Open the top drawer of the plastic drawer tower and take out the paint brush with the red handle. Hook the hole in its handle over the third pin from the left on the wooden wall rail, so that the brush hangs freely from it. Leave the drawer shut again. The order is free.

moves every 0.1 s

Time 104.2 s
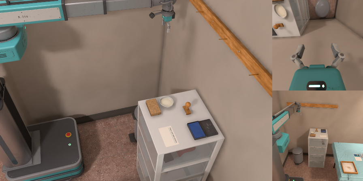C547 R547719584501600500473500596070e522670579

R500500500500500500486
R502500495499500499500
R505500486497501496500
R510499470493502492500
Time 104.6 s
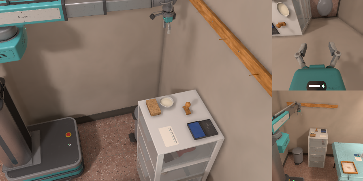C547 R549719580505600496474505596056e522670577

R515497453488503488500
R518493438484503485500
R520488428482503482500
R519482422480502481500
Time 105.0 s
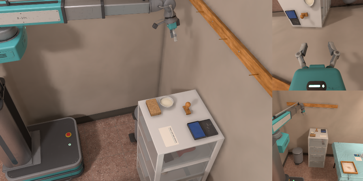C547 R556716556524594476481529594056e519670564

R517477421478500481500
R514472422476499482500
R510467424475498482500
R507463426474496483500
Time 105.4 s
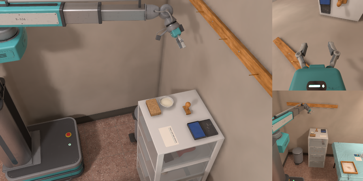C547 R563703518550567445494566575056e514670546

R503459430473494485500
R500458436472492487500
R497457441472491489500
R494457447472489491500
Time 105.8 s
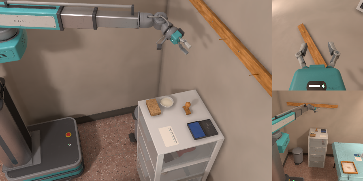C547 R563685491567531432500591542056e506670527

R492459454471488493500
R488464458473486495500
R483472460477484497500
R474481460483480498500
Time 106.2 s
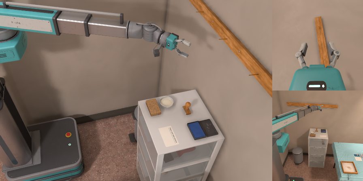C547 R556672472583504444500600507056e494670507

R466489460489477499500
R456495464494475500500
R448498470498474500500
R441499476500473500500
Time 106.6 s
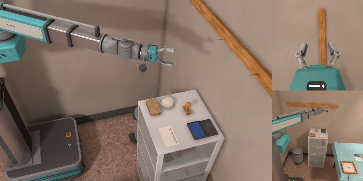C547 R539670459596500473500600499056e469670481

R435499484500473500500
R432499490500474500500
R434500496500477500500
R441500500500480500500
